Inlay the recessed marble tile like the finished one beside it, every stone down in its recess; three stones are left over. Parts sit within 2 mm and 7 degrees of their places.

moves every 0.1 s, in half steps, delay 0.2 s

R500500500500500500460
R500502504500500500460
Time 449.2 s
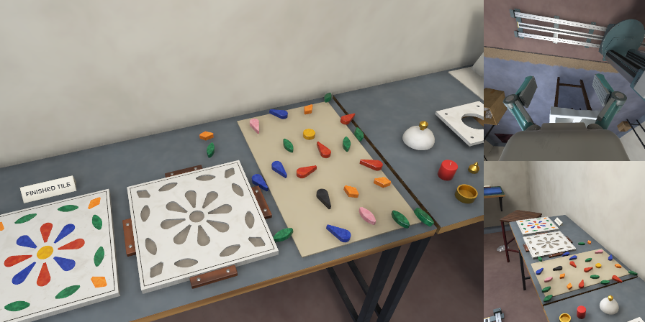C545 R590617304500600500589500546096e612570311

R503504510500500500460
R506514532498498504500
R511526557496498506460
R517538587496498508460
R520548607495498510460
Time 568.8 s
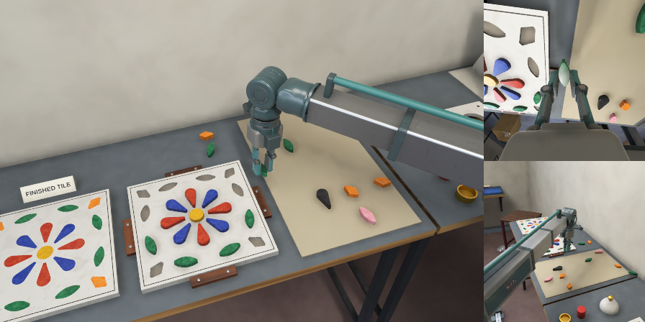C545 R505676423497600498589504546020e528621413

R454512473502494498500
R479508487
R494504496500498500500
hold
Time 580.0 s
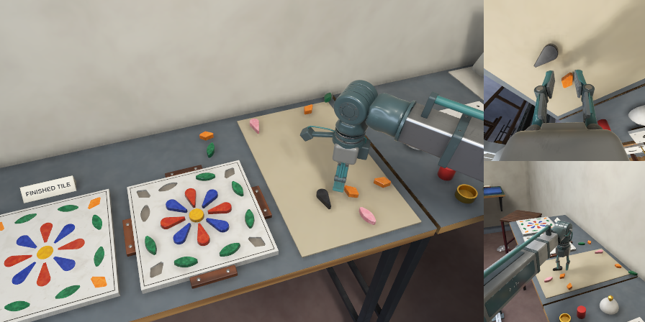C545 R560678416500600500533500594036e581623402

hold
R502500500
hold
hold
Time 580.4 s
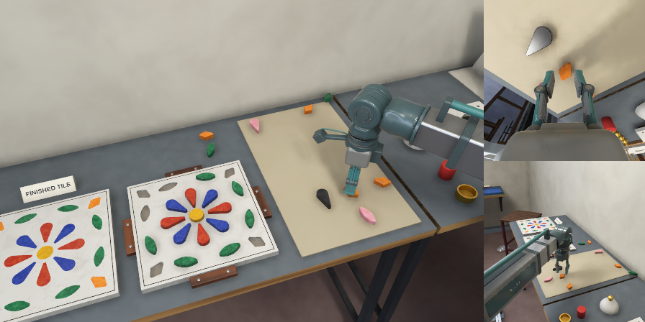C545 R563679415499600500535500594036e584624401

R500512502
R500526502
R500532502
R500526500500498500500
R502516500
hold
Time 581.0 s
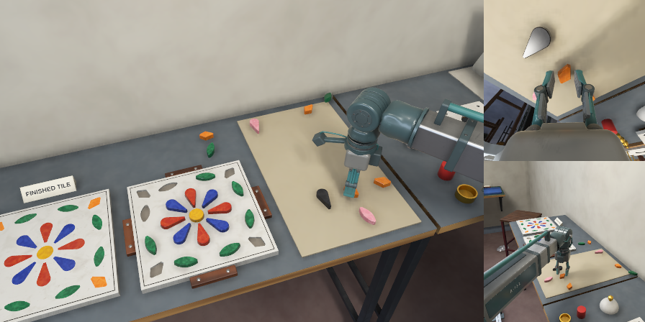C545 R563684416500600500535500594036e584627401

R500502500
hold
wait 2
R500500500500500500478
hold
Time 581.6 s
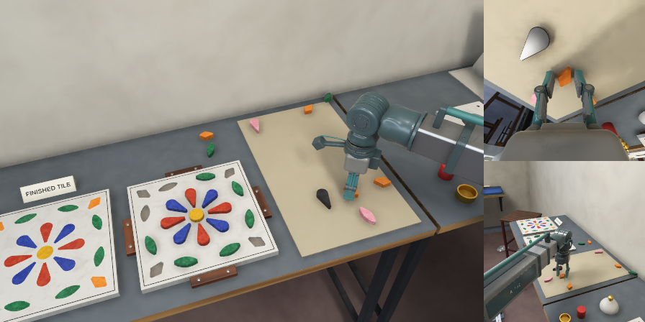C545 R563685415500600500534500594036e584628401

hold
hold
hold
hold
R500496500
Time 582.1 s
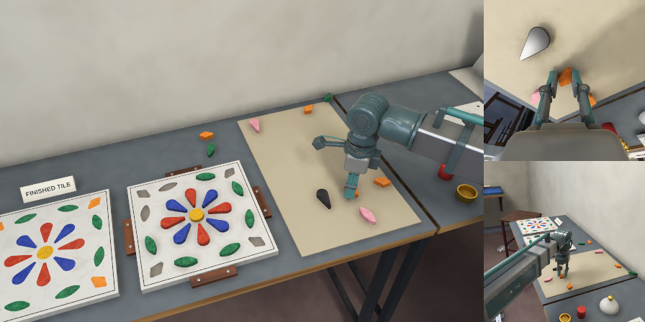C545 R563685415500600500534500594024e584628401

R500484500
R498468500
R494460496
R483458489500498500500
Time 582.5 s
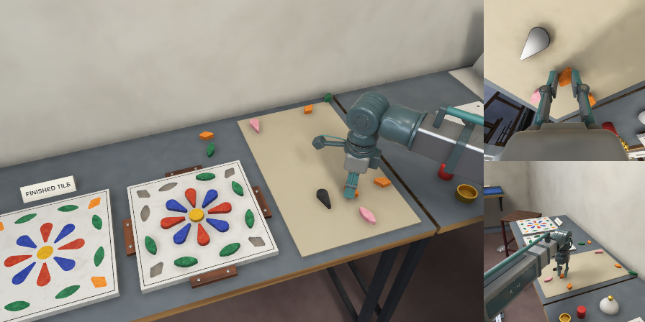C545 R563683415500600500534500594024e584626401

R460464474500494500500
R434472460500490500500
R409482445500486500500
R392490436500484500500
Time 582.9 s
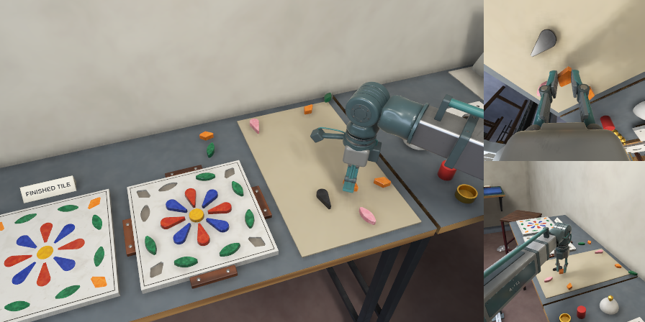C545 R559676413500600500533500595024e579621398

R384496431500482500500
R379498427500482500500
R379500427498482500500
R381502427498482500500
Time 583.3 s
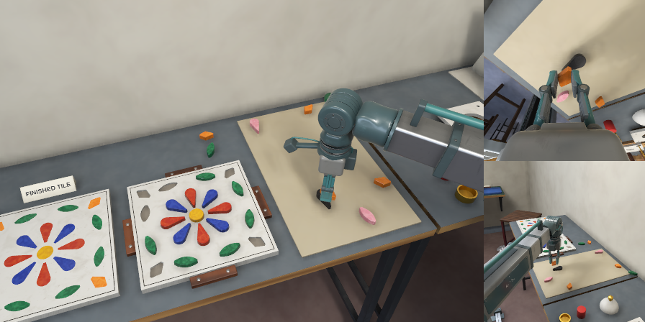C545 R541675402500600500523500597024e561620390

R382506429498482500500
R384510429500482502500
R392514434500484502500
R405516444500486502500
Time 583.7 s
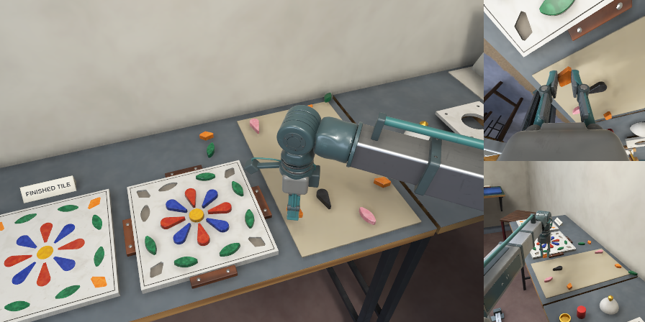C545 R521675390501600500513500599024e542620380

R432516460500490500500
R458512474
R481508487500496500500
hold
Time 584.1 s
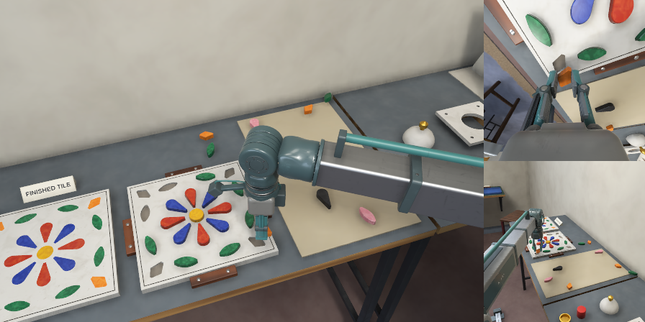C545 R505678380500600500505500600024e529622373

hold
hold
hold
R500510502498500500500
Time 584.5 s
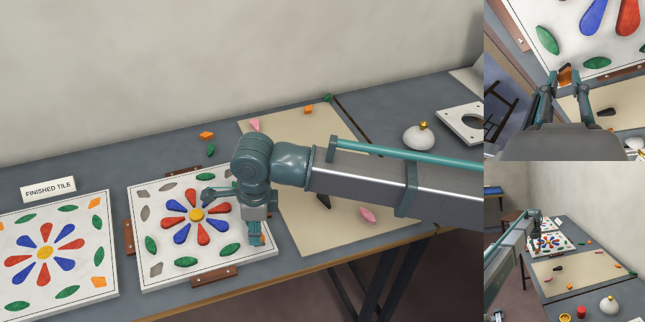C545 R504679379500600500504500600024e528623373

R500518502
R500522502
R500520500
R500518500
R500514500
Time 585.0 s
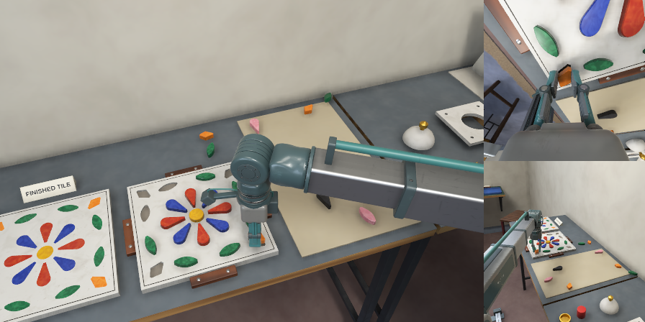C545 R504681379500600499504501600024e528625373

R500508500
hold
hold
R500500500498500500512
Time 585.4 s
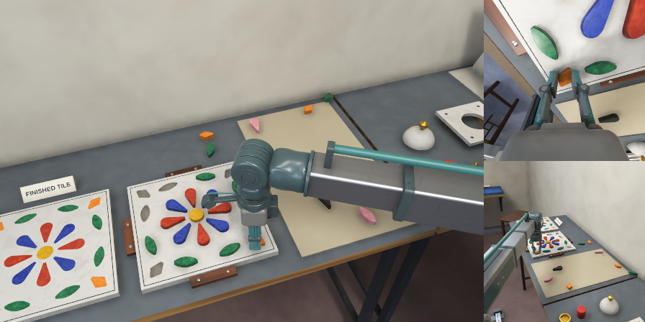C545 R504683379500600499504501600024e528627373

hold
hold
hold
hold
hold
